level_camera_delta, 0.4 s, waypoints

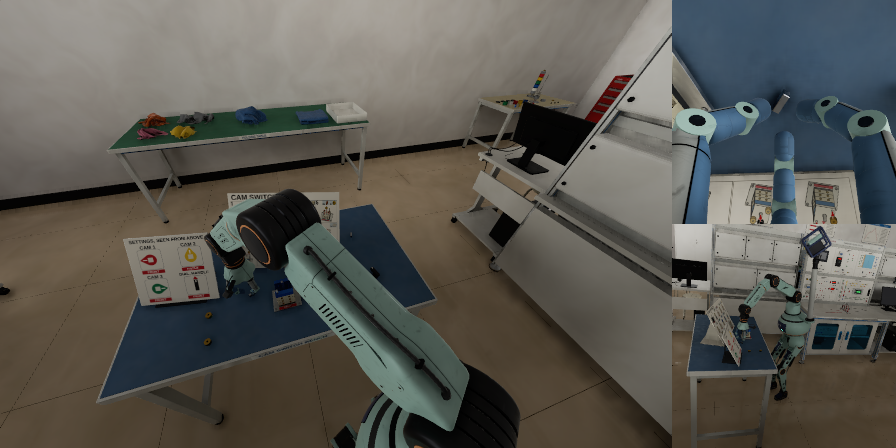R -310 703 431, 0 100 1, -85 0 53, 25, tips 0 -21 146, 17 10 146, -18 10 146. Base. Camera 748, 0 68 74, 100 0 0

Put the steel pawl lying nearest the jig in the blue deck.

R500530502500503500501t500500501i501500501m500501501 B500500500
